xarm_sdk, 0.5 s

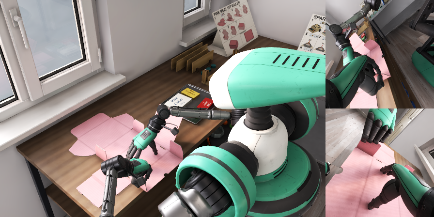R 497 -1 15, 2 4 -100, 20 98 4, 96, tips 15 -13 123, 21 106 124, 5 105 126, -13 107 121, -28 104 102. L 392 115 48, 1 -7 -100, -6 100 -7, 0, tips 17 -38 107, 19 -55 108, 7 -43 71, -10 -41 66, -21 -39 59. Base. Camera -190 661 998, 53 -60 -60, -75 -66 -1
right.set_servo_cartesian([497.2, -0.9, 15.0, 177.6, 0.8, 168.6])
right.set_gripper_position(850)
right.move_thumb(15.3, -13.1, 122.7)
right.move_index(20.9, 106.2, 124.0)
right.move_middle(4.5, 104.7, 125.9)
right.move_ring(-13.0, 107.0, 121.3)
right.move_little(-28.0, 104.4, 102.2)
left.set_servo_cartesian([391.5, 114.7, 48.0, -175.7, 0.1, -176.8])
left.set_gripper_position(0)
left.move_thumb(17.5, -38.4, 106.7)
left.move_index(18.6, -55.3, 108.1)
left.move_middle(6.5, -43.0, 71.2)
left.move_ring(-9.6, -40.8, 65.6)
left.move_little(-21.0, -39.2, 59.5)
base.move(0.0, 0.0, 0.0)

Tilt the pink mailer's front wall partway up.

right.set_servo_cartesian([496.4, -3.1, -1.0, 179.5, -0.2, 168.7])
right.move_thumb(14.3, -10.1, 123.7)
right.move_middle(2.4, 111.8, 125.8)
right.move_ring(-13.0, 107.2, 121.2)
right.move_little(-27.9, 104.5, 102.3)
left.set_servo_cartesian([423.8, 114.5, 63.9, -175.9, -0.4, -176.8])
left.move_thumb(20.0, -54.7, 96.0)
left.move_index(22.7, -39.7, 97.0)
left.move_middle(6.5, -43.3, 69.9)
left.move_ring(-9.6, -40.8, 62.6)
left.move_little(-21.0, -39.2, 57.5)
